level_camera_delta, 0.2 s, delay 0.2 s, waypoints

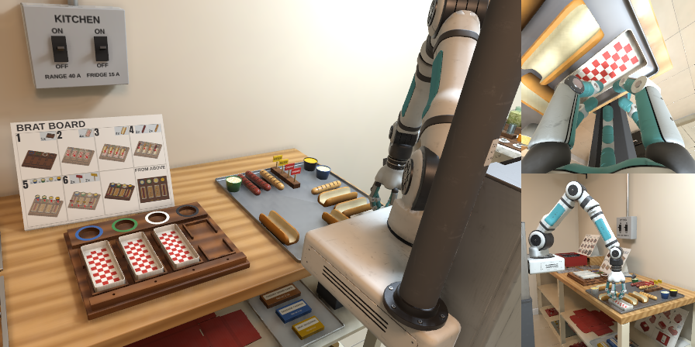R 449 619 1080, 0 100 0, 54 0 -84, 35, tips 0 -26 147, 25 -8 146, 15 21 147, -15 20 146, -24 -8 146. Base. Camera 688, 4 44 90, 100 -9 0

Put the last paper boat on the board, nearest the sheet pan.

R500500500500500500501t500499500i501500500m501501500r499501500l499500500 B500500500
